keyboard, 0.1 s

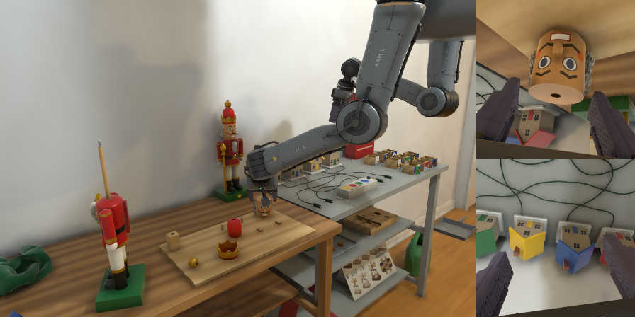R 413 212 1365, -16 96 23, -59 9 -80, 94. L 69 437 1057, 8 77 64, -99 0 13, 71. Base. Camera 520, -1 27 96, 100 5 0

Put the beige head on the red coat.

L> s1 x40
